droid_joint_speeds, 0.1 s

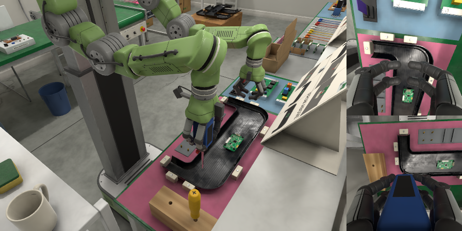R joints -4 2 56 50 126 140 40, 550 -163 1000, 0 0 -100, 0 100 0, 35, tips 19 -25 146, 18 26 146, -18 26 146, -18 -25 146. L joints 8 2 31 65 140 120 -44, 512 257 874, 0 -1 -100, 100 9 0, 12, tips 18 14 131, 18 -14 131, -18 -14 130, -18 14 130. Torso joints 828. Base. Camera 798 -567 1477, -50 58 -64, 79 61 -7

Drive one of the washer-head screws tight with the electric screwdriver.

[-0.51, 0.36, -0.26, -0.19, 0.12, -0.17, 0.63, 0.84, 0.000, 0.000, 0.000, 0.000, 0.000, 0.000, 0.000, 0.000, 0.000, 0.000, 0.000, 0.000, 0.04, 0.00, 0.02, -0.02, -0.01, -0.01, -0.22, 0.91, 0.000, 0.000, 0.000, 0.000, 0.000, 0.000, 0.000, 0.000, 0.000, 0.000, 0.000, 0.000, 0.002, 0.000, 0.000, 0.00]
